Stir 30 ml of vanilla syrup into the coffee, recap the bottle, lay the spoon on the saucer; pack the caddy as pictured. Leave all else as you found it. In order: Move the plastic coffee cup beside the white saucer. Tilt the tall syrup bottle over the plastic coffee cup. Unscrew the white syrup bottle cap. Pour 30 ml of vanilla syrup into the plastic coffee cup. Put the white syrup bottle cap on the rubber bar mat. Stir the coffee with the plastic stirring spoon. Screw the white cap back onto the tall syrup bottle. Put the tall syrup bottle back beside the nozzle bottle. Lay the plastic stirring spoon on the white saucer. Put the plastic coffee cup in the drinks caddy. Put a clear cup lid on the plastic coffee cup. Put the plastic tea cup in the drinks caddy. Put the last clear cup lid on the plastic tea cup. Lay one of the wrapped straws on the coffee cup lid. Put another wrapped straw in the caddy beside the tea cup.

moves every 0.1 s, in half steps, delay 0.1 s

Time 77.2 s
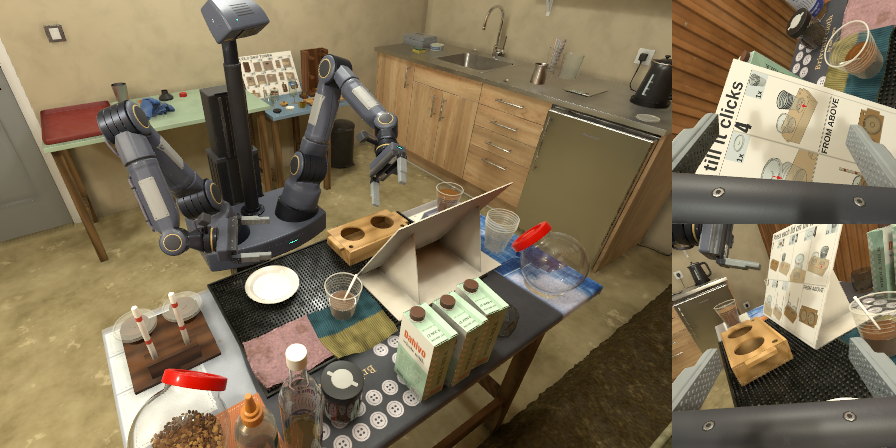C535 R454654455598507517515523404110e367586480 L529629465498541409451579537110e496581585

L467494422490486514500e531504459
L463494423490484516500e538508461
L462494426490482520500e541510458
L454494428489482524500e542514455
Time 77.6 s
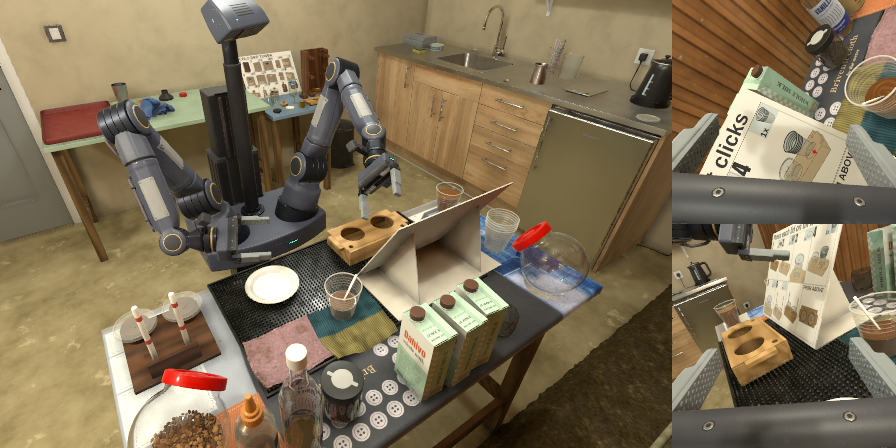C535 R454653455598507517515523404110e367586480 L522629448504535406438575525110e504582575

L454494439490480528500
L454496447493478532500
L455494458494478533500e543522457
L454494468494478535500e546528460
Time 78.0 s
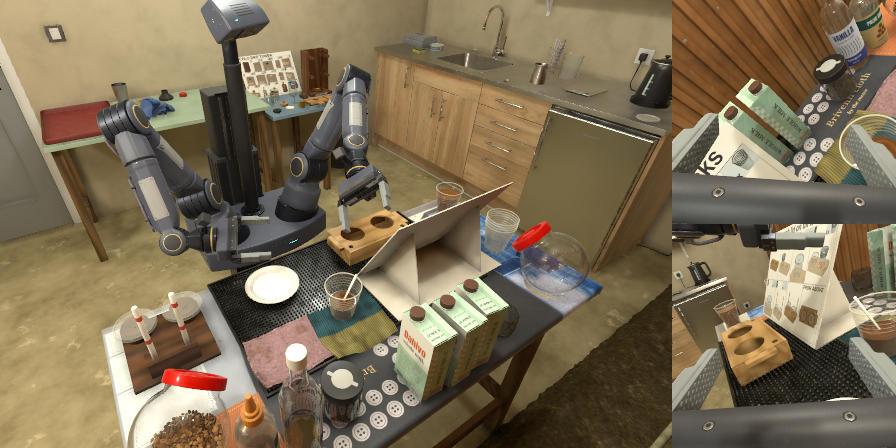C535 R453653454598507517515523404110e367586480 L512628436511531406420559510110e513587566

L462496479497478537500e547532464
L465496488499480536500e544534467
L468496498499480538500e543534470
L472496505501480537500e540534473
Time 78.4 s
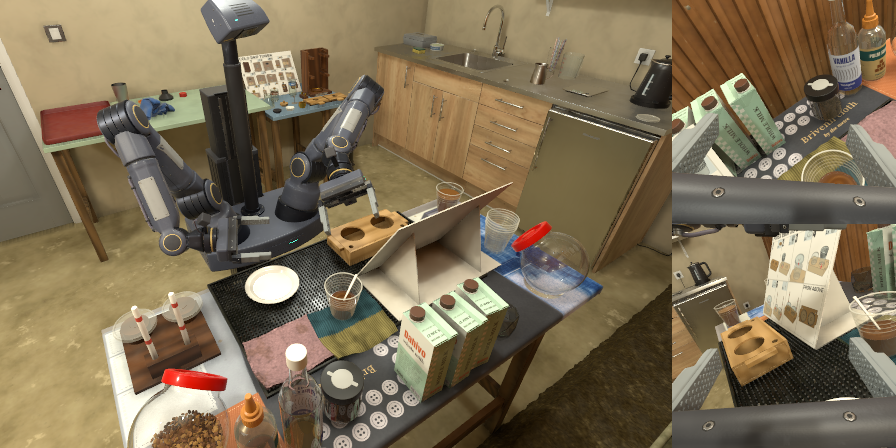C535 R453654454598507517515523404110e367586480 L504628433517534408406534496110e522594559

L478496509505482534500e536534476
L481496514505484530500e533532479
L485496517505486528500e530530482
L489496518503488524500e525528486
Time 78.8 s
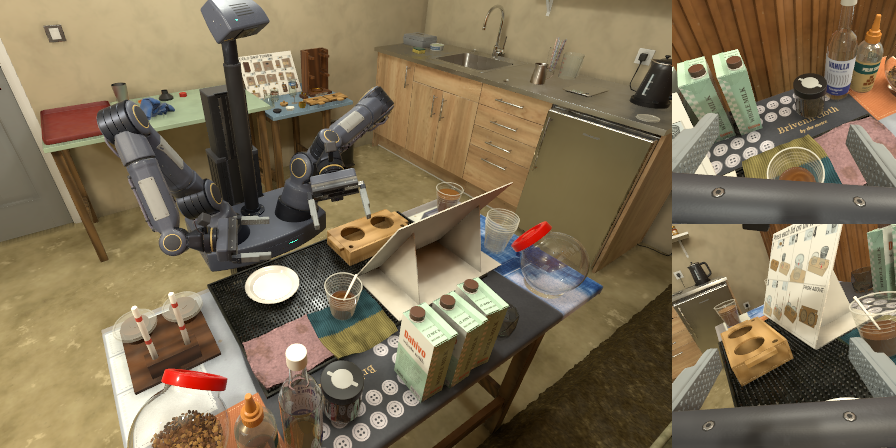C535 R454653454598507517515523404110e367586480 L500627435519542411402512485110e529600554

L493496517504490520500e520524490
L494496514505494515500e514518491
L497496511503496510500e511512494
L498498507501498504500e505508496
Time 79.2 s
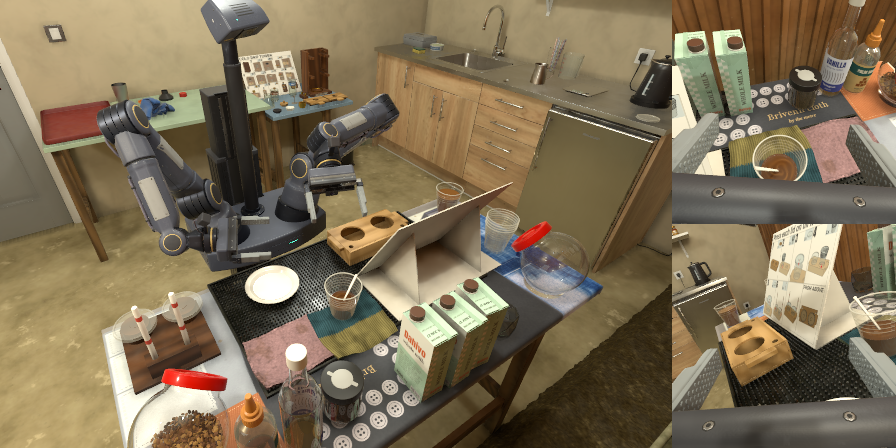C535 R454653454598507517515523404110e367586480 L499626438518547413402501480110e532604553

L497500505501498502500
hold
hold
L500502500
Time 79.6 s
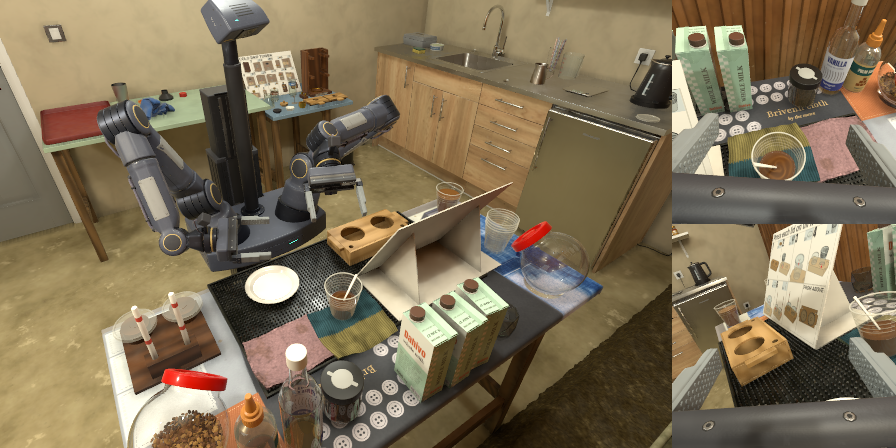C535 R454653454598507517515523404110e367586480 L499627438519547414402500479110e532605553

L501520491506500500500
L503544482513500502500
L507572470523500505500
L509592463530500507500
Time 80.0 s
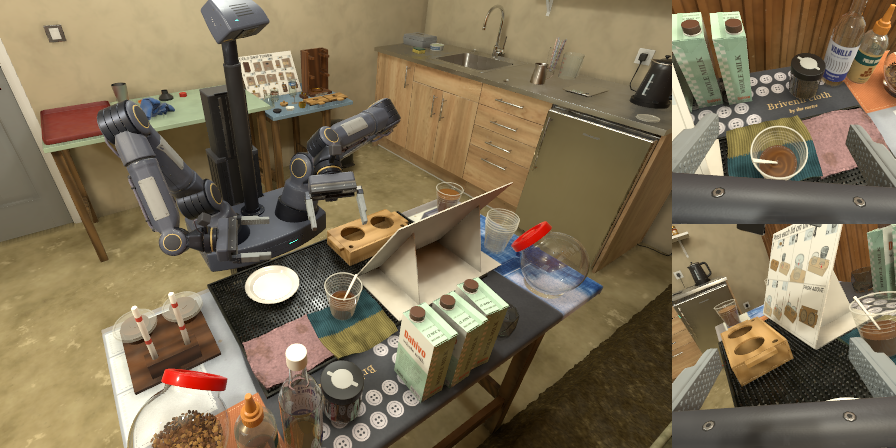C535 R453653454598507517515523404110e367586480 L500636434518556419402500479110e533608546

L509598462530502507500e507548429
L508594464529502506500e506550431
L506570473522500504500
L503550482516500503500
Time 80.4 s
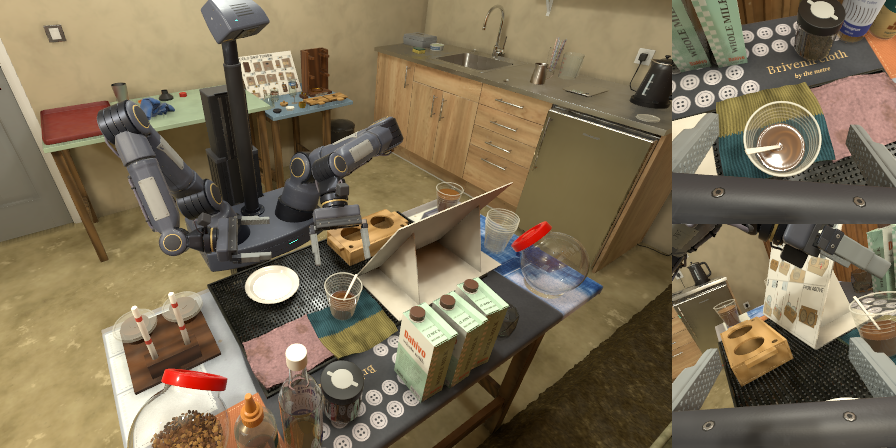C535 R454654454598507517515523404110e367586480 L502655426515572432402500479110e534617533

L502524493507500502500
hold
hold
hold
hold
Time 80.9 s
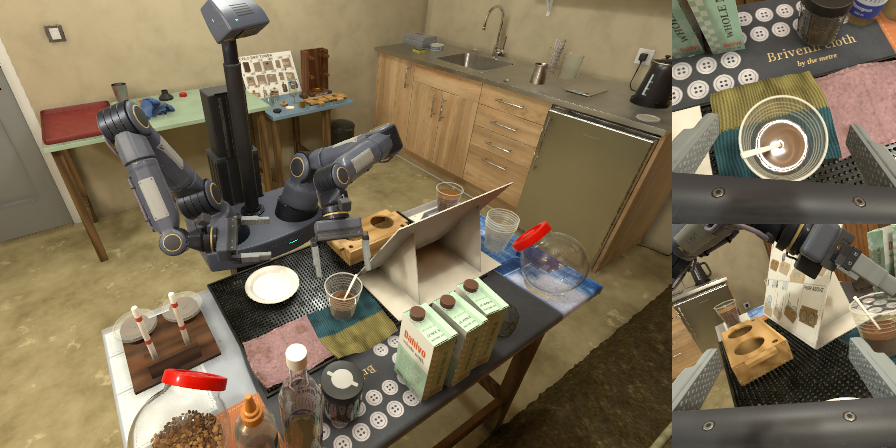C535 R453654454598507517515523404110e367586480 L502659425514574434402500479110e534618531

hold
L500496500
hold
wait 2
L498514501
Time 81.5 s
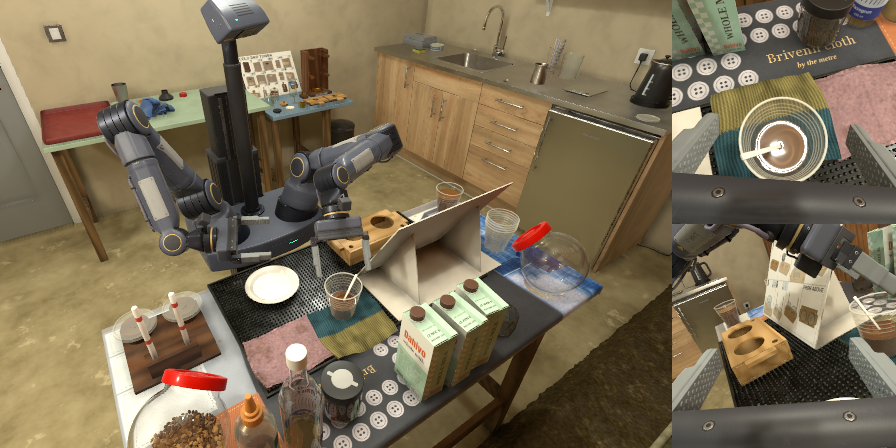C535 R453654454598507517515523404110e367586480 L502658425514574434402500479110e533618531

L497532499500500500497
L500546494
L501548491
L501550489
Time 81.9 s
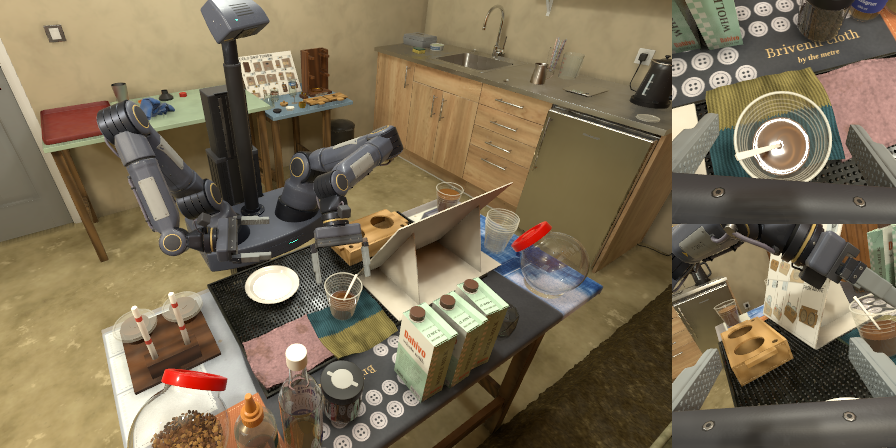C535 R453654454598507517515523404110e367586480 L502666423514574434402500479107e534622528

L502546487500500500497
L503540489
L501530491500500500497e504524486
L501516496
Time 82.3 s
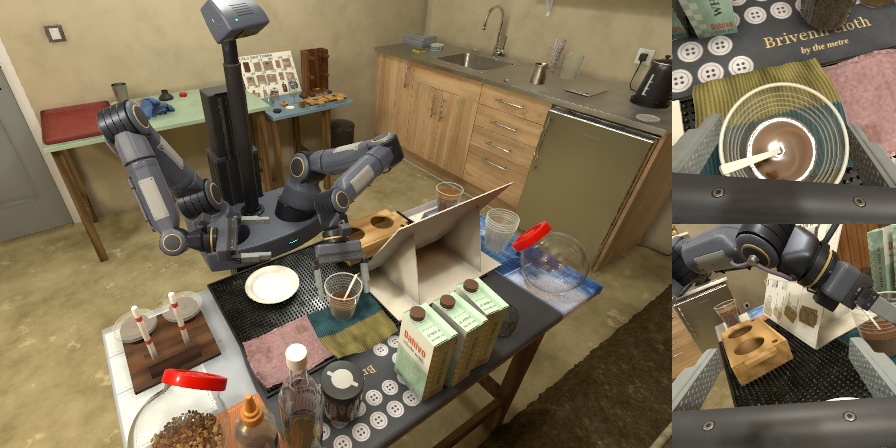C535 R453654454598507517515523404110e367586480 L502675420514574435402500479101e535626525

hold
hold
L501498502500500500497
hold
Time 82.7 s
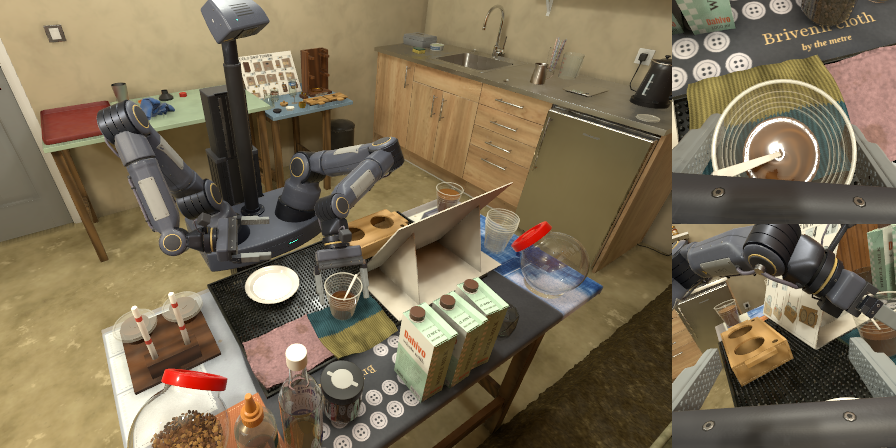C535 R453654454598507517515523404110e367586480 L502677420514574435402500479098e535627525

L499498503500500500497
hold
L499498503499500498497
L501498502
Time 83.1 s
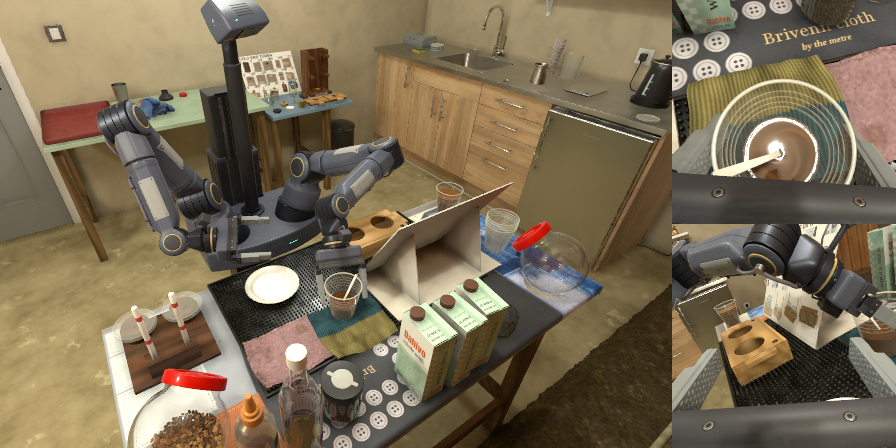C535 R453654454598507517515523404110e367586480 L502677420514574435402500479092e535627525

L501498502500500500497
hold
L501498502498500501497
hold
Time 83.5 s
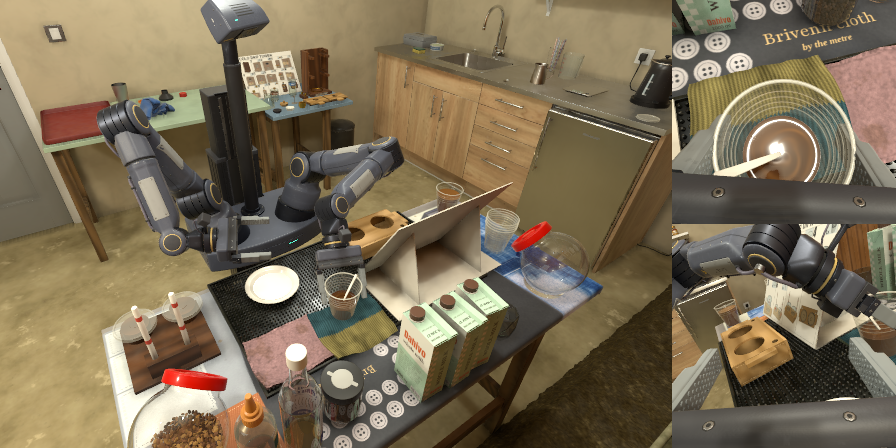C535 R453654454598507517515523404110e367586480 L502677420514574435402500479089e535627525

L499496503500500500497
L499488503
L499480503
L501476502
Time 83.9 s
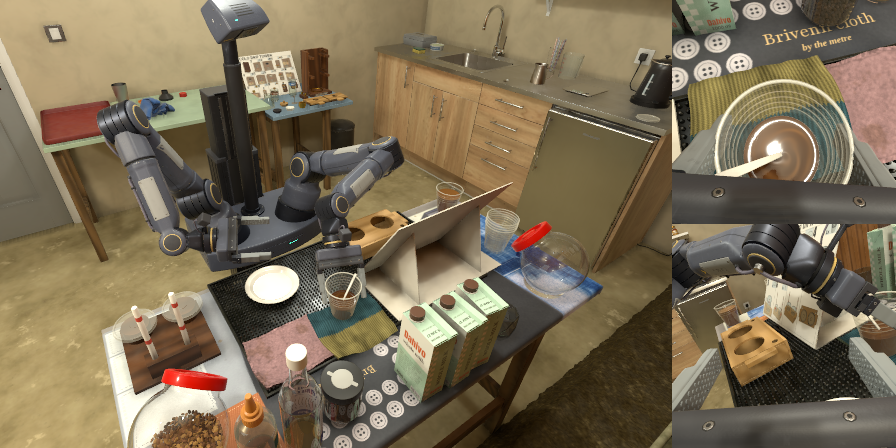C535 R453654454598507517515523404110e367586480 L502675420514574435402500479087e535626525

L501478502
L501486502
hold
L499496503
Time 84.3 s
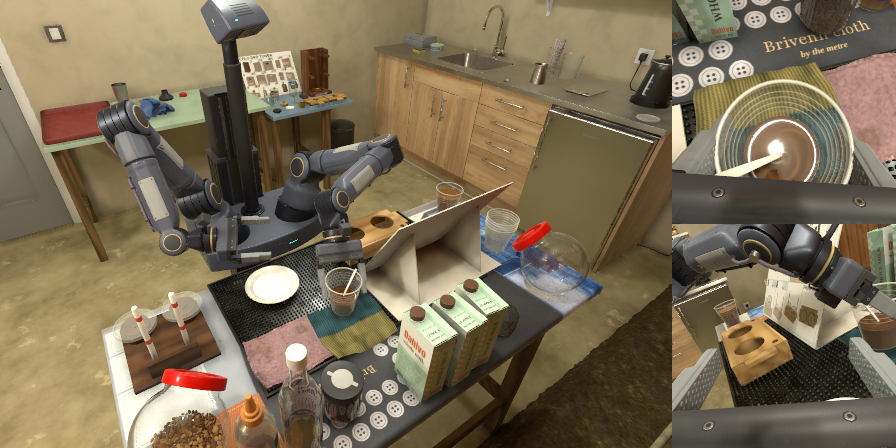C535 R453654454598507517515523404110e367586480 L502672420514574435402500479087e534625526

hold
hold
L499498509500494500500
L495498516500486500500
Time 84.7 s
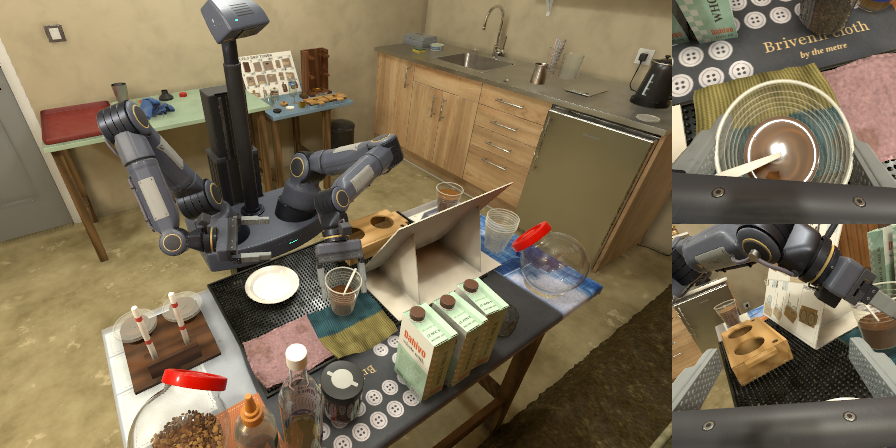C535 R454654454598507517515523404110e367586480 L502672421515574435403500478087e534624526

L490498522500480500500
L488498529500476500500
L484498536500470500500
L484496541500464500500
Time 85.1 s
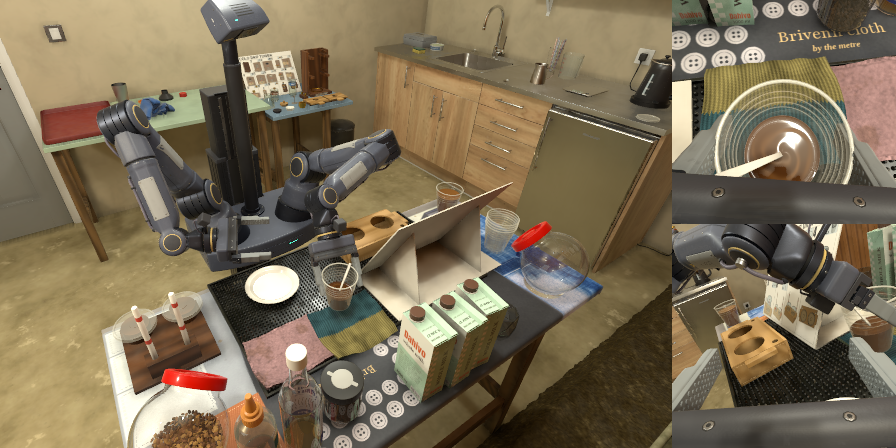C535 R454654454598507517515523404110e367586480 L500672426527574439408500460087e530620525

L480498544500462500500
L481498546500460500500e471484482
L483498545500462500500e473488479
L484498541500466500500e473490479
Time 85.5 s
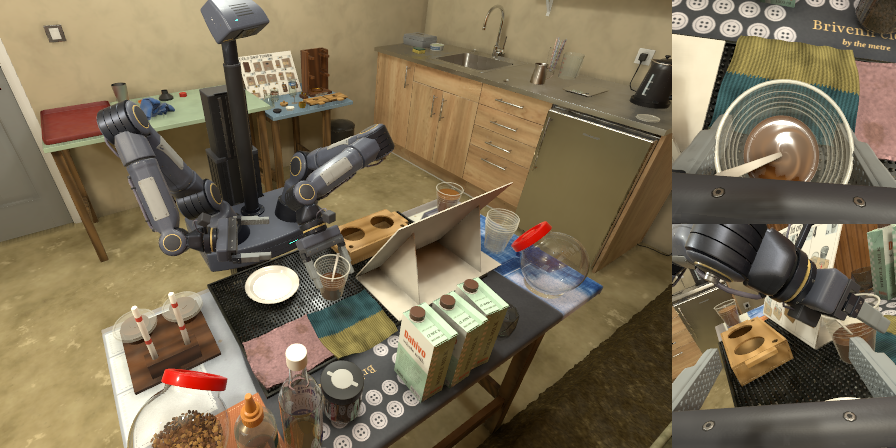C535 R453654454598507517515523404110e367586480 L496672435543574448423500436087e524616522

L486498536500472500500
L488504529500478500500
L493512519500486500500
L495522510500492500500
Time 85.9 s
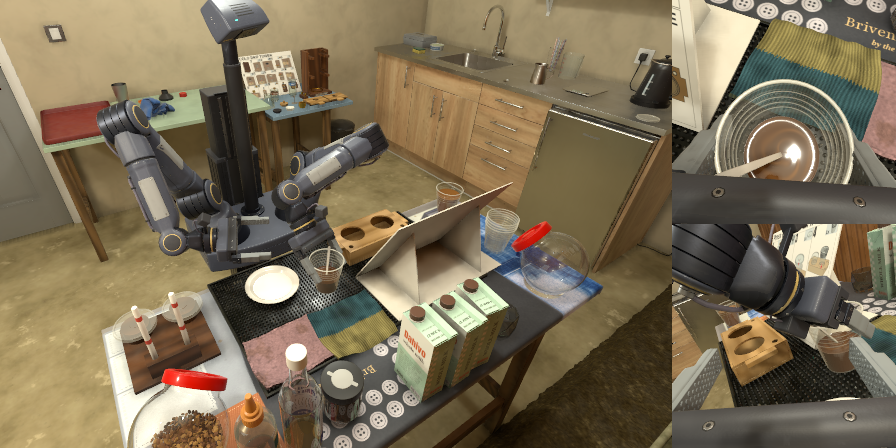C535 R453654454598507517515523404110e367586480 L494673441551574456435500424087e521614519

L499520504
L499516503
hold
L501502502500500500521
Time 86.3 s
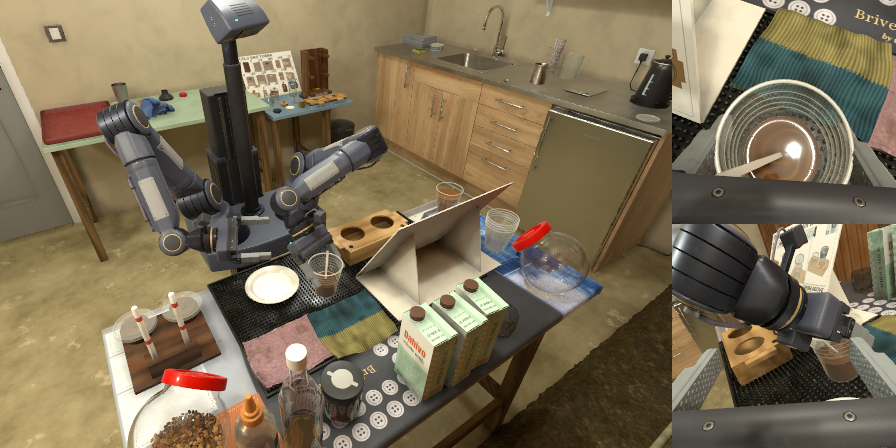C535 R453654454598507517515523404110e367586480 L493677441551574457436500423087e520616517

hold
hold
hold
L501500502
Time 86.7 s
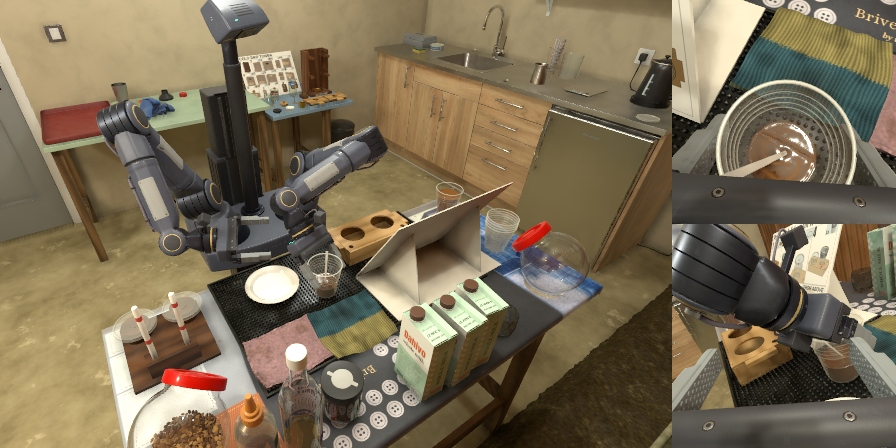C535 R453654454598507517515523404110e367586480 L494677441551574457436500423107e520616517

hold
L499496503
L494478506
L491458511
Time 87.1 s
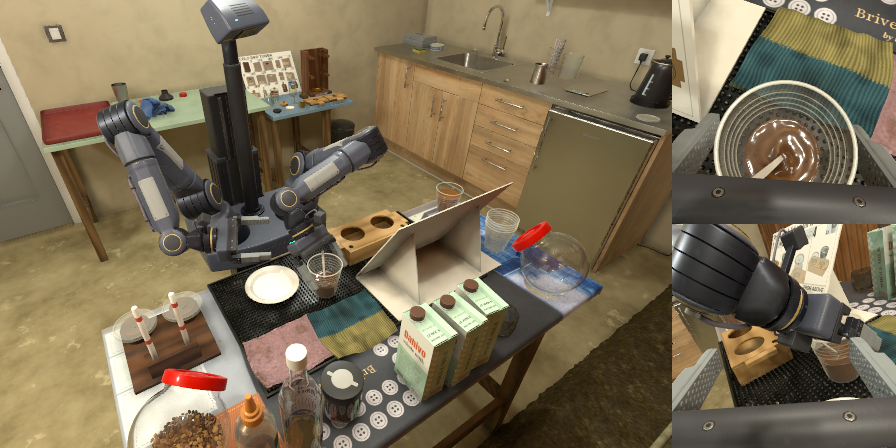C535 R453654454598507517515523404110e367586480 L493676442551574457436500423108e520615518

L486436517
L487426525e495470525
L498428540
L515442554
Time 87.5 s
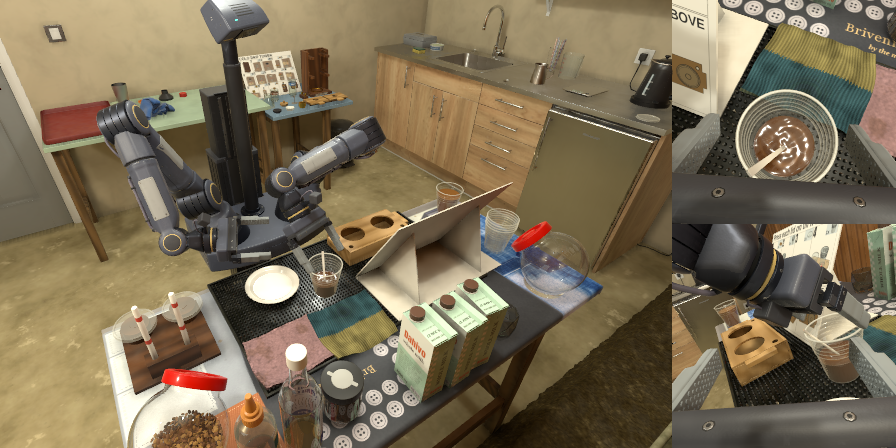C535 R453654454598507517516523404110e367586480 L491662447551574457436500423108e519608524

L519458548
L515472535
L509484520
hold
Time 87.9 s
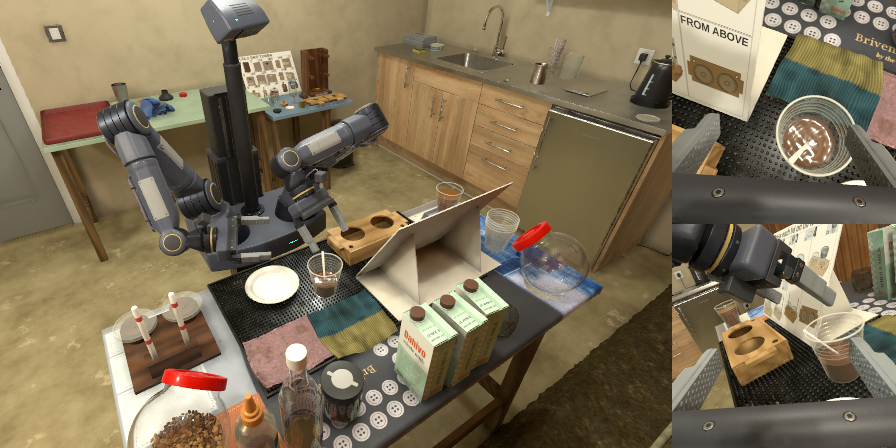C535 R453654454598507517515523404110e367586480 L494655455551574457436500423108e522603533

hold
hold
hold
hold
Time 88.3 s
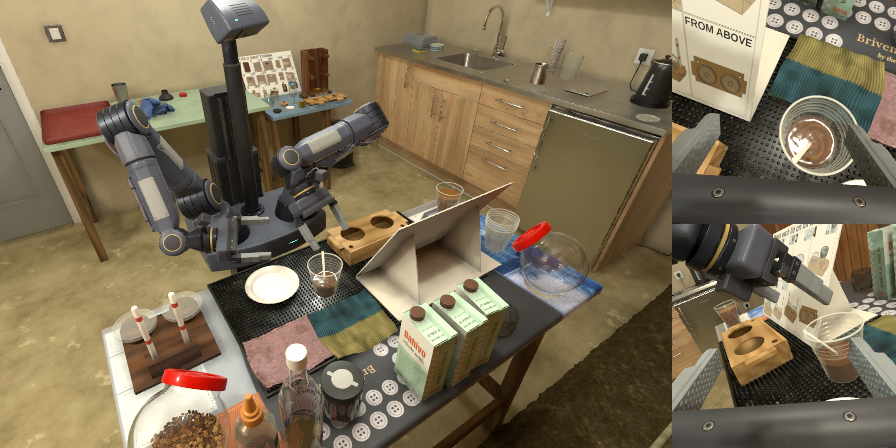C535 R453654454598507517515523404110e367586480 L494655455551574457436500423108e521603533

R500502500
R505508496499500504500
R509514489497502511500
R515522481495502516500
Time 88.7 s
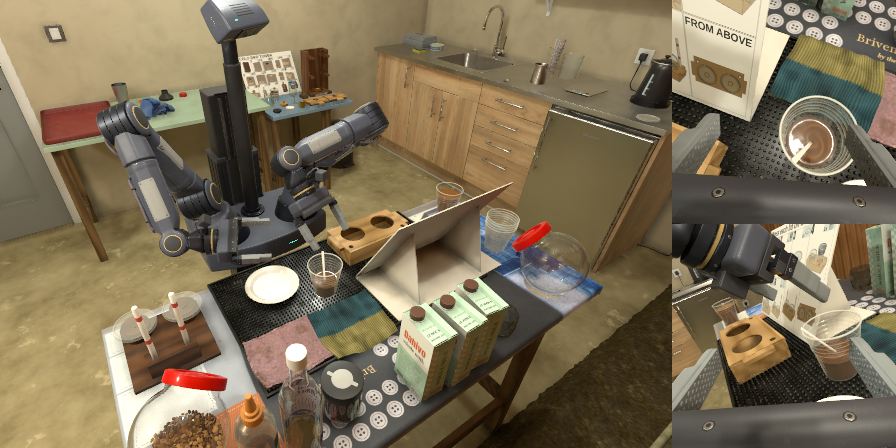C535 R454655453598511517514523404110e367586479 L494655455551574457436500423108e521603533

R518530471494504521500e500506487
R521534460493506525500e497508484
R522536449490510528500e499508484
R524532438488514527500e503508482
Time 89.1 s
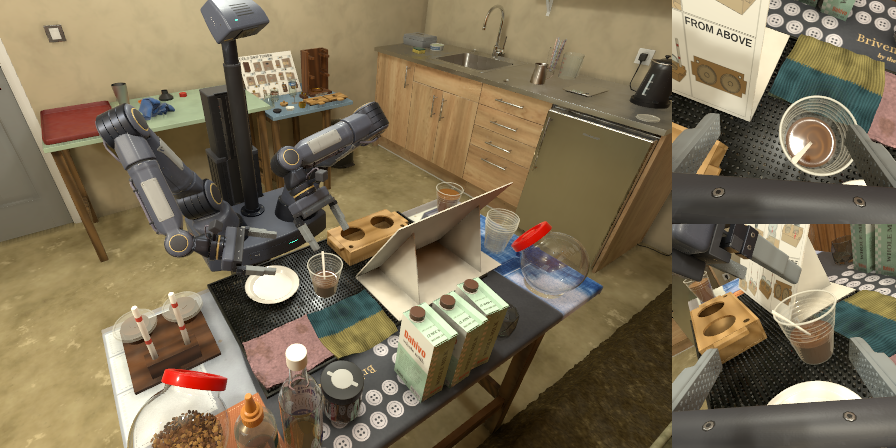C535 R459663444595529512506519402110e368588476 L494655455551574457436500423108e521603533

R527526425484520528500e502510480
R528516409481526527500e502512479
R528504395478532524500e503512476
R528486382476536518500e505514475
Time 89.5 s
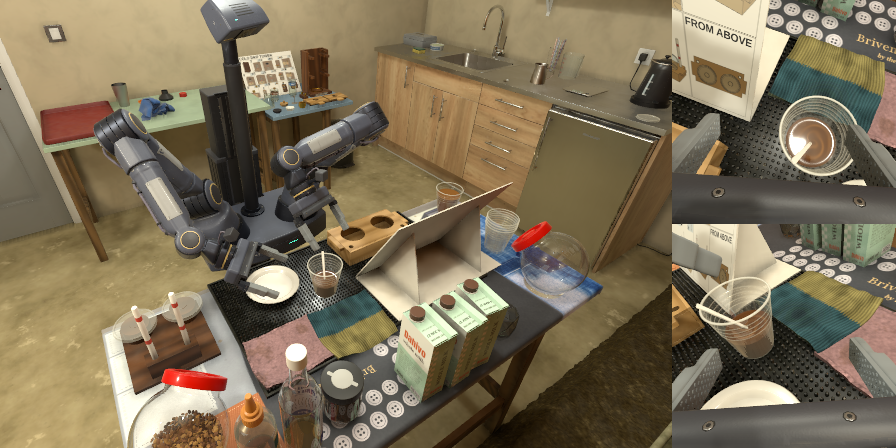C535 R465667425588547490486506401110e368590471 L494655455551574457436500423108e521603533

R524466377476540512500e503516476
R520444372475546506500e503516476
R513426374472550498500e501516477
R506408381474552491500e501516477
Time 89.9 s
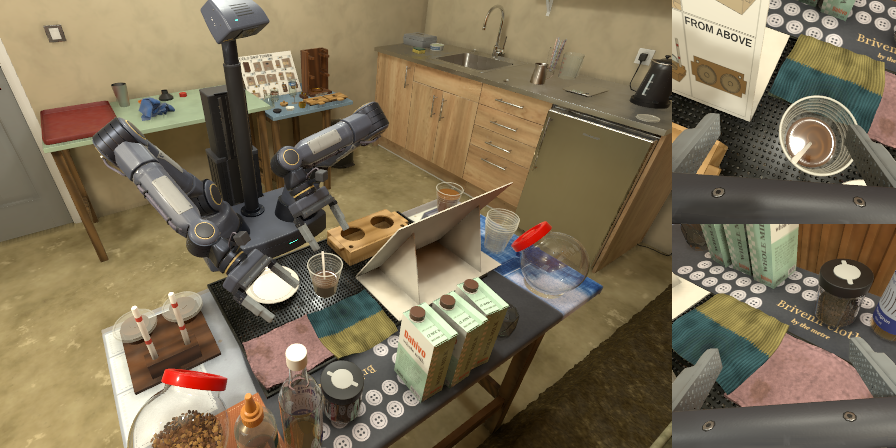C535 R469656397577545455455487411110e369593466 L494655455551574457436500423108e521603533

R494398389476552484500e500518475
R485388398477550480500
R476384411478548476500
R468388426479546473500e499520475
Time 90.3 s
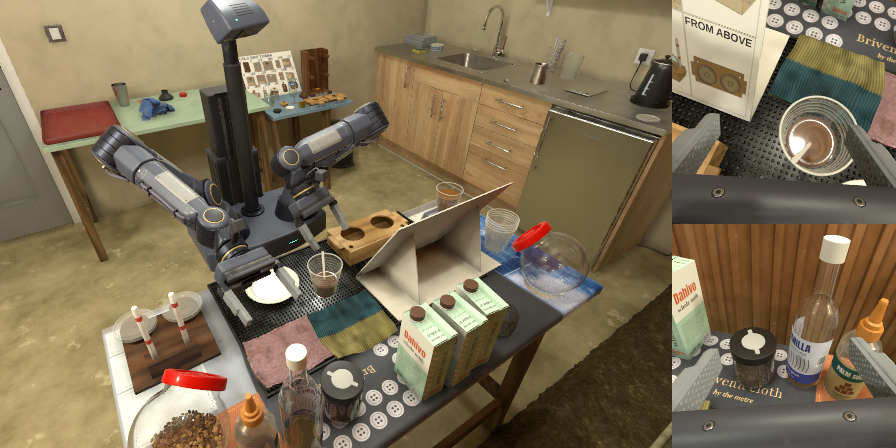C535 R466634375559526424425483436110e370596462 L494655455551574457436500423108e521603533

R462398439481542472500e497522476
R459408450483536474500e500518479
R461422464486530477500e502514485
R462434474489526478500e502512487
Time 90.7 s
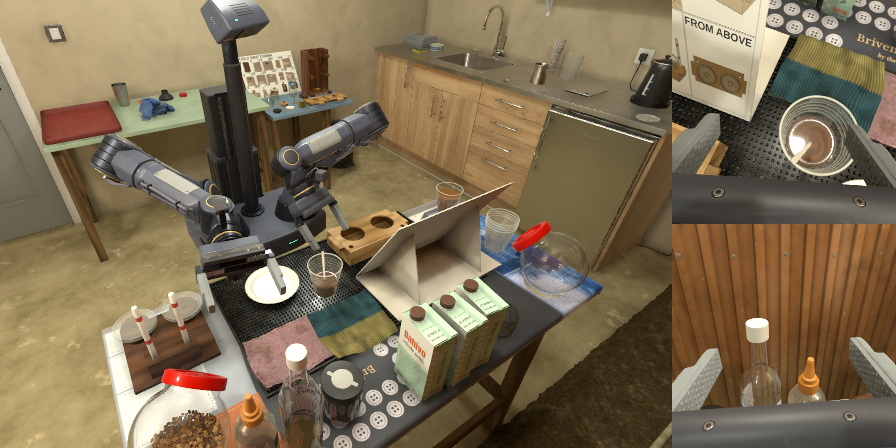C535 R458614364539507408408493461110e369599458 L494655455551574457436500423108e521603533

R469454482491520484500e503510489
R480470490494514489500e501506491
R491482497
hold
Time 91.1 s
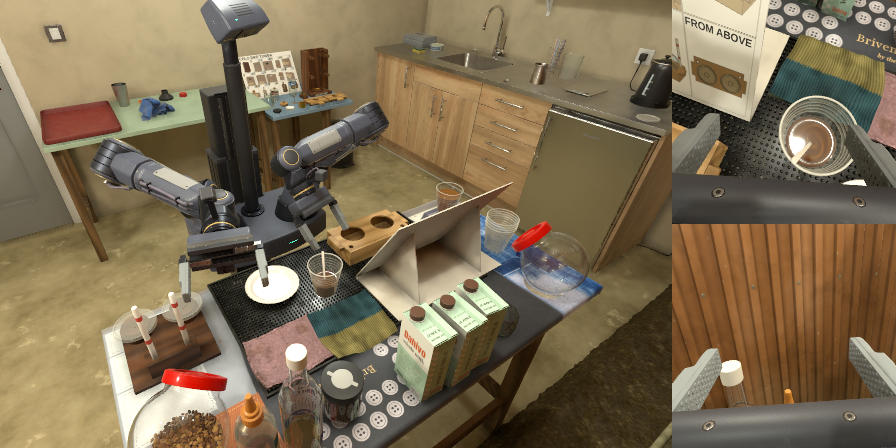C535 R453608361529501404404500471110e369600457 L494655455551574457436500423108e521603533

hold
hold
R499498504499500498500
R501500504499500498497
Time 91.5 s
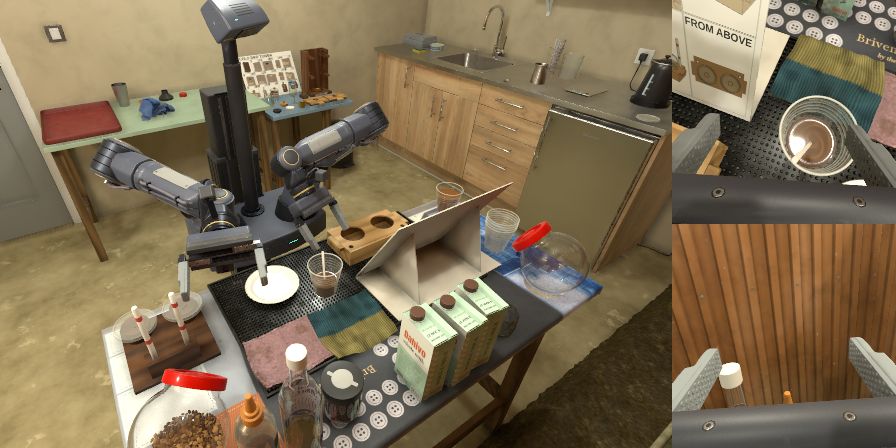C535 R453608361529500404404500471110e369600457 L494655455551574457436500423108e521603533

R508514506
R517534507498500501493
R526558511
R534574514500500500493
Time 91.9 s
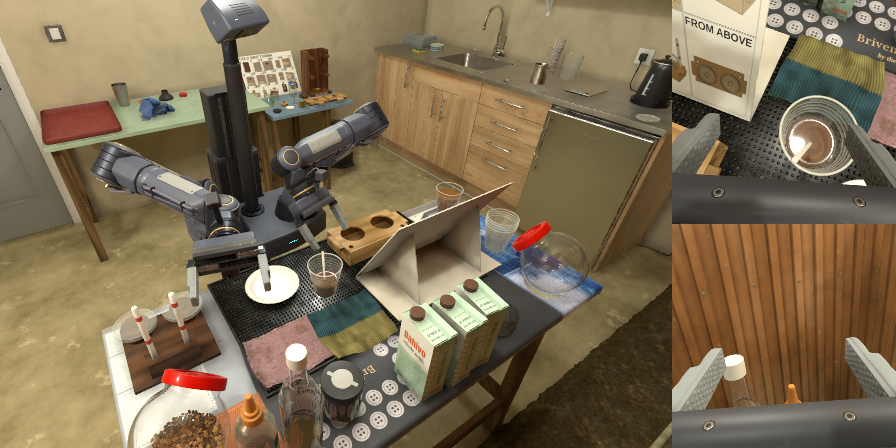C535 R457615362529500404404500471103e371604454 L494655455551574457436500423108e522603533

R541586516
R546596519500500500493
R545596517
R545598517
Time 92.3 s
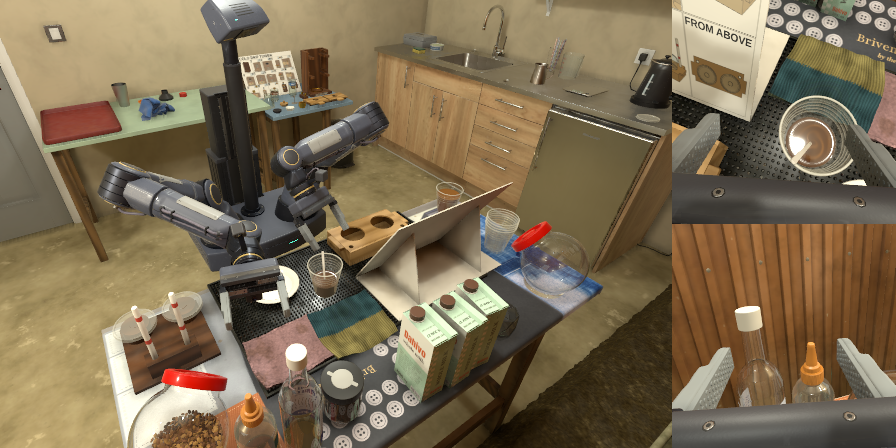C535 R466635365529500404404500471089e377613444 L494655455551574457436500423108e521603533

R541586516
R536578516
R529562512
R519540509
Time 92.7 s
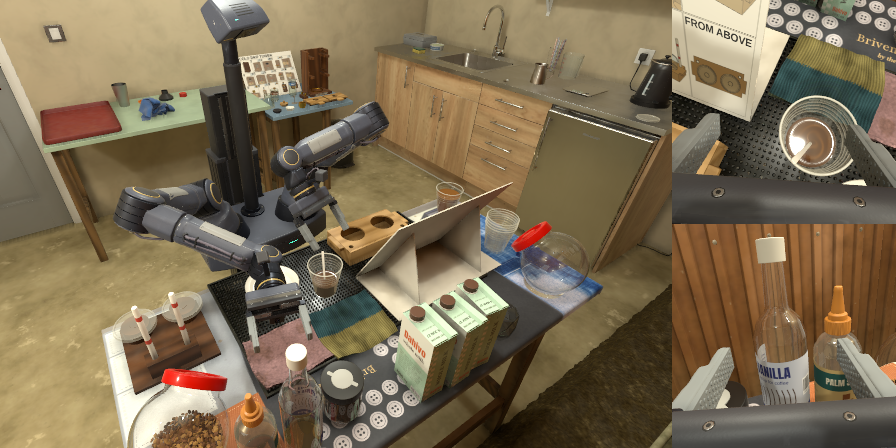C535 R474652367529500404404500471089e385624438 L494655455551574457436500423108e521603533

R508520506
R503506503
hold
hold
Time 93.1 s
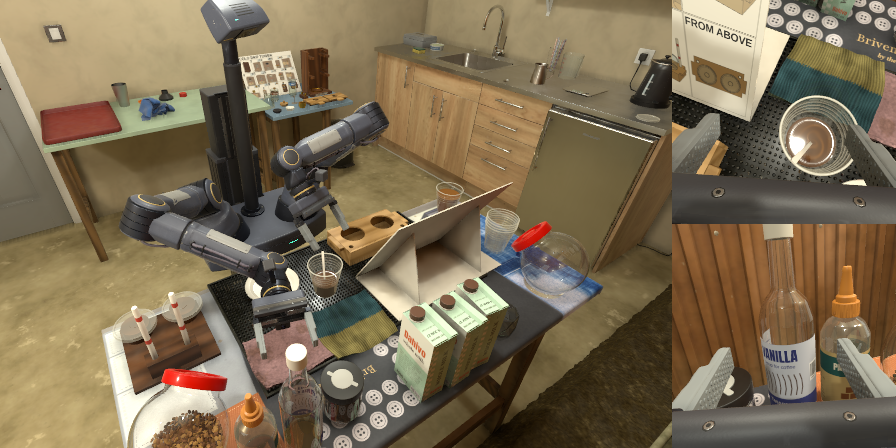C535 R475655368529500404404500471089e386626437 L494655455551574457436500423108e521603533

hold
hold
R499496504
R499494504
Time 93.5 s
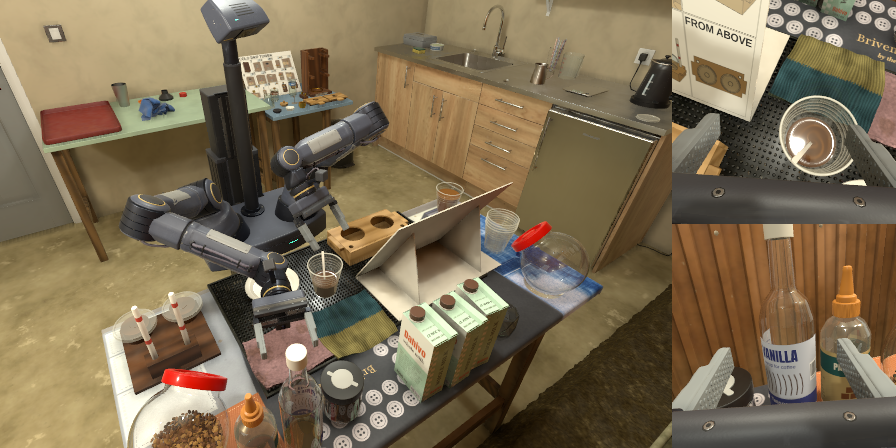C535 R475655368529500404404500471089e386626437 L494655455551574457436500423108e521603533

hold
hold
hold
R503500484
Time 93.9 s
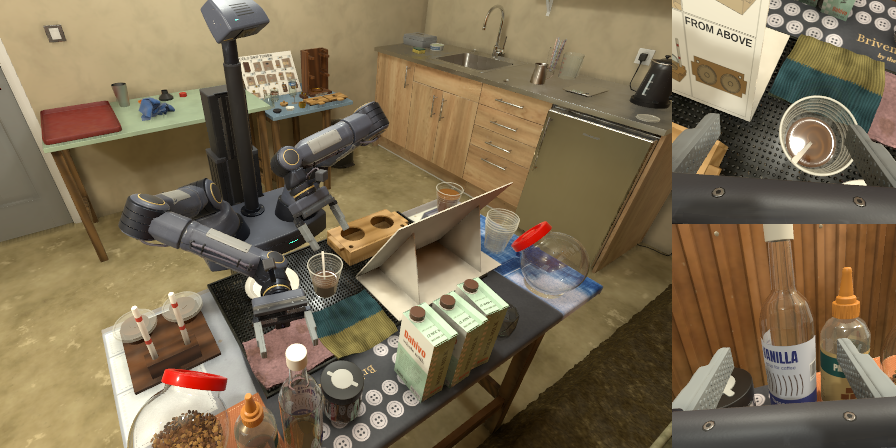C535 R475654368529500404404500471089e386625437 L494655455551574457436500423108e521603533

R509500463500500500497
R514500445
R516500436
R517500436
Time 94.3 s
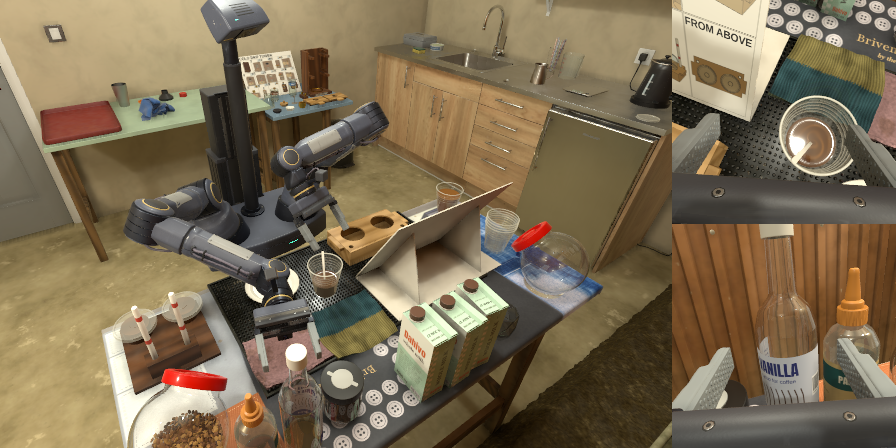C535 R478655357529500404404500471086e390629435 L494655455551574457436500423108e521603533

R518498438
R518496444
R516498445
R515498455
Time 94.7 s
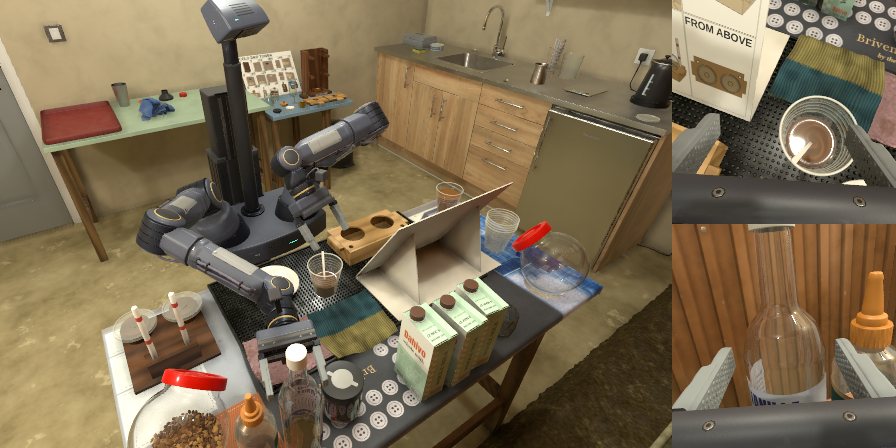C535 R482655344529500404404500471086e396635433 L494655455551574457436500423108e521603533

R510498465
R505498482
hold
hold
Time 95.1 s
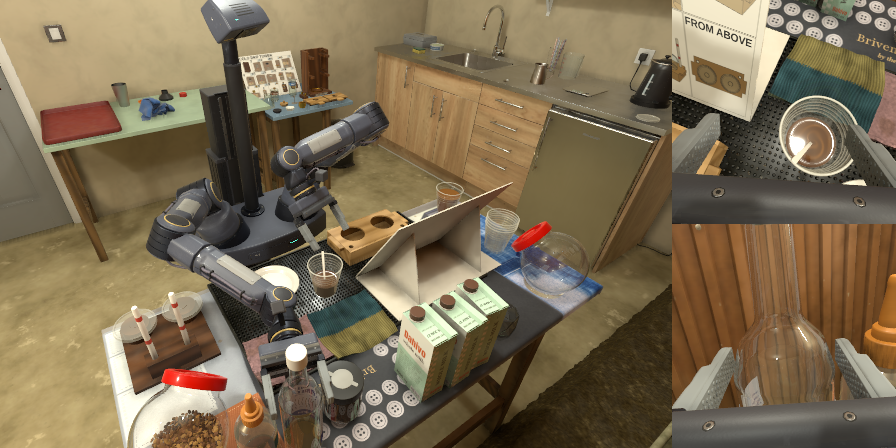C535 R483655339529500404404500471086e400637433 L494655455551574457436500423108e521603533

R499496503500500500460
R501496502500500500460
R501496502500500500460
hold
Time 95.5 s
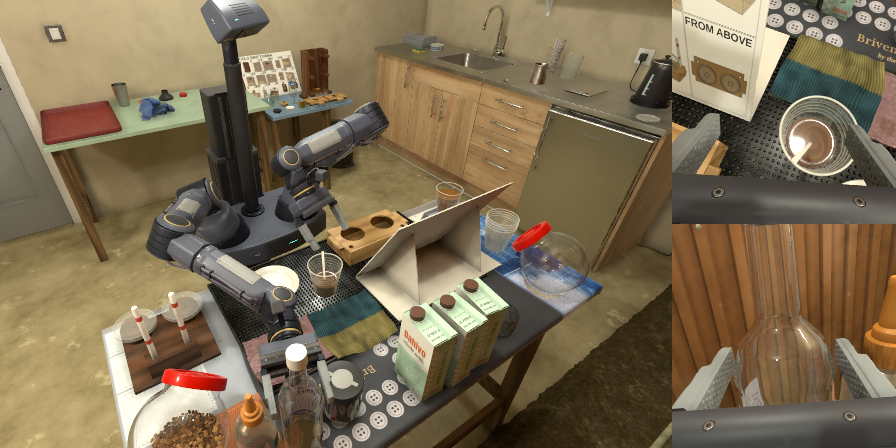C535 R483655339529500404404500471083e400637433 L494655455551574457436500423108e521603533

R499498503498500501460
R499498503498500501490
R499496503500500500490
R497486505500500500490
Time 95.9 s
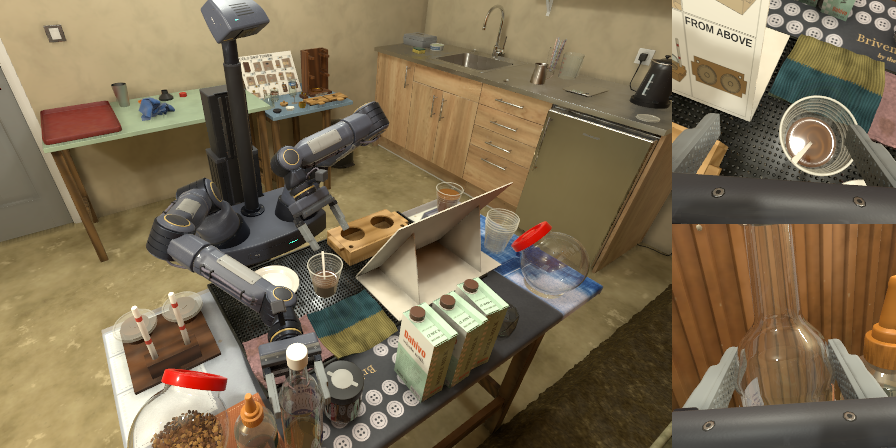C535 R483655339529500404404500471074e400637433 L494655455551574457436500423108e521603533

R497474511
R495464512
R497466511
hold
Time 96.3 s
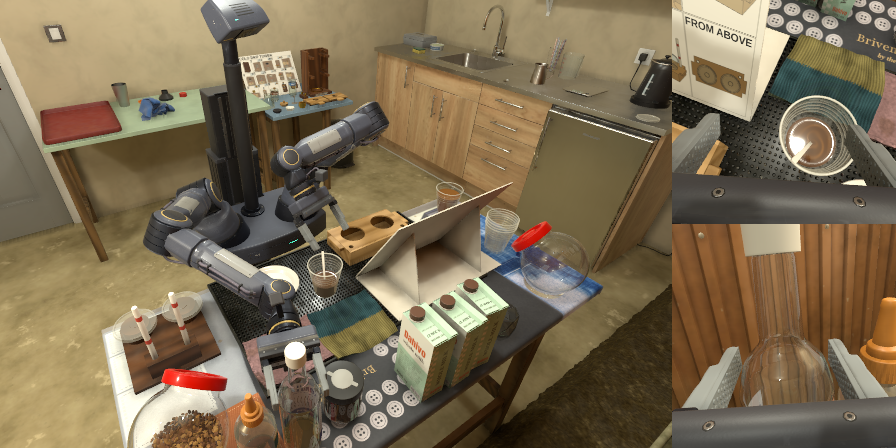C535 R482649340529500404404500471074e398633434 L494655455551574457436500423108e521603533

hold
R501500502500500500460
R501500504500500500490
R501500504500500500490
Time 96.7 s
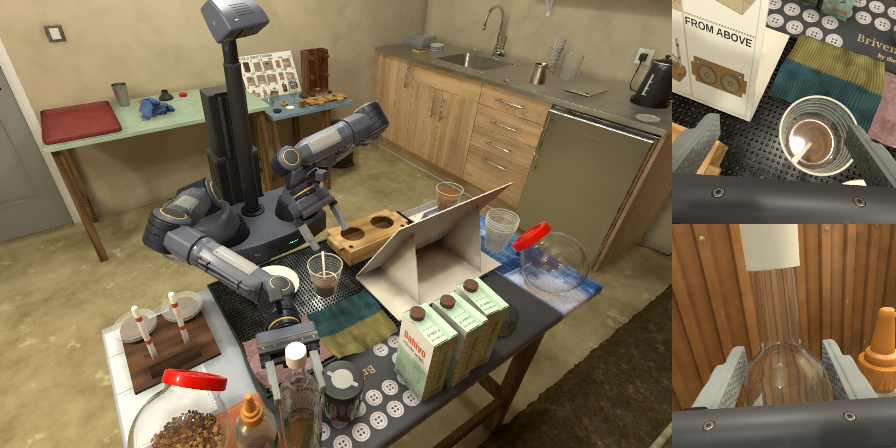C535 R482649341529500404404500471064e398633434 L494655455551574457436500423108e521603533

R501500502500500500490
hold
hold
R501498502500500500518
